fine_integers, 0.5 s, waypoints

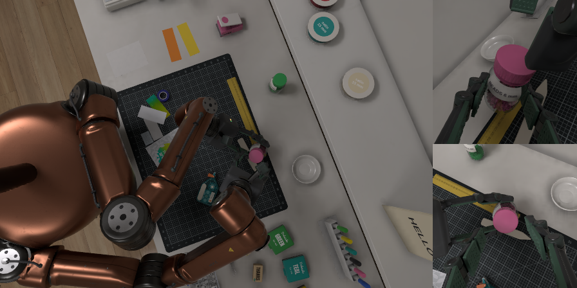R 617 275 181, 8 50 -86, 100 -5 6, 66. L 622 332 85, 86 5 -51, -26 -82 -50, 51. Camera 536 203 1067, -5 9 -100, 91 42 0
61722,27533,18051,-19850,-19164,-5986,6566,62185,33217,8514,-23784,6999,-13235,5071

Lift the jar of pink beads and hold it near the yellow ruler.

62203,28864,15651,-19843,-19169,-5999,6332,62279,33231,8592,-23778,6995,-13241,4176
